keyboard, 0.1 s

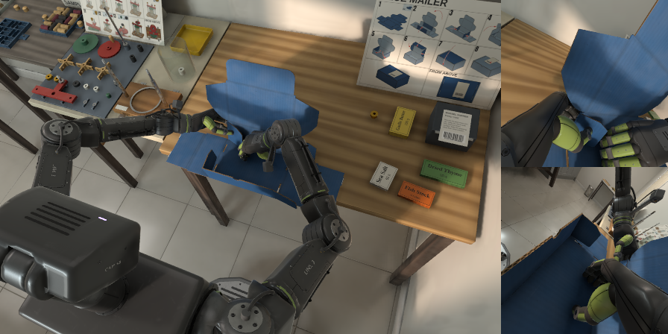R -111 969 562, 2 100 5, -93 0 36, 57, tips 15 15 124, 21 90 125, 4 84 125, -12 83 122, -28 85 109. L -189 929 659, 82 39 -43, -38 -19 -91, 12, tips 16 -36 121, 21 -64 124, 4 -62 124, -12 -66 121, -28 -63 110. Base. Camera 1866, -12 87 48, 99 14 0

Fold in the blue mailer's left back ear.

R> x57 thumb 1 6 -3 index 0 -5 -2 middle 0 -4 0 L> a4 r2 w1 z66 thumb 0 11 -1 index 0 -10 -1 middle 0 -11 -1 ring 0 -5 0 little 0 -5 0
